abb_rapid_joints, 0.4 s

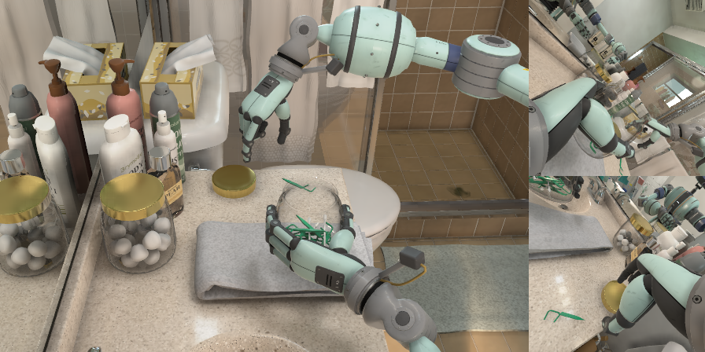R joints 91 67 -84 56 115 -72 -55, 590 -555 83, 0 -1 -100, 78 63 0, 47, tips 15 6 122, 15 91 125, 6 44 74, -10 40 66. L joints 55 -1 -70 88 -6 -27 145, 534 -297 139, -2 -100 1, -100 2 0, 89, tips 16 2 124, 21 -105 120, 4 -99 127, -12 -105 122. Torso joints 382. Camera 635 342 688, -4 -80 -60, -100 5 1
T_ROB_R: MoveAbsJ [91.1,67.5,-84.2,55.8,115.5,-71.9,-54.6], vmax, fine, tool0;
T_ROB_R: g_MoveTo 46.7;
T_ROB_R: Set_thumb [15.0,5.8,122.1];
T_ROB_R: Set_index [15.1,91.2,125.4];
T_ROB_R: Set_middle [6.1,43.7,74.3];
T_ROB_R: Set_ring [-10.0,40.0,66.0];
T_ROB_L: MoveAbsJ [55.0,-0.8,-69.8,88.3,-6.0,-27.3,145.1], vmax, fine, tool0;
T_ROB_L: g_MoveTo 88.7;
T_ROB_L: Set_thumb [15.8,1.6,124.1];
T_ROB_L: Set_index [21.1,-105.2,120.5];
T_ROB_L: Set_middle [4.1,-99.0,126.5];
T_ROB_L: Set_ring [-12.4,-105.2,121.5];
Set_torso [381.9];

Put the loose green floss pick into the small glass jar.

T_ROB_R: MoveAbsJ [87.8,73.1,-82.8,59.2,121.1,-79.3,-69.6], vmax, fine, tool0;
T_ROB_R: g_MoveTo 28.8;
T_ROB_R: Set_thumb [16.1,17.0,106.3];
T_ROB_R: Set_index [15.7,77.2,107.1];
T_ROB_R: Set_middle [6.1,43.1,74.8];
T_ROB_R: Set_ring [-10.0,39.6,66.5];
T_ROB_L: MoveAbsJ [54.8,-0.7,-69.8,88.3,-6.2,-27.2,145.1], vmax, fine, tool0;
T_ROB_L: g_MoveTo 73.5;
T_ROB_L: Set_thumb [11.2,-31.6,122.1];
T_ROB_L: Set_index [20.6,-88.2,124.5];
T_ROB_L: Set_middle [5.4,-76.0,125.3];
T_ROB_L: Set_ring [-10.5,-93.2,123.8];
Set_torso [384.1];
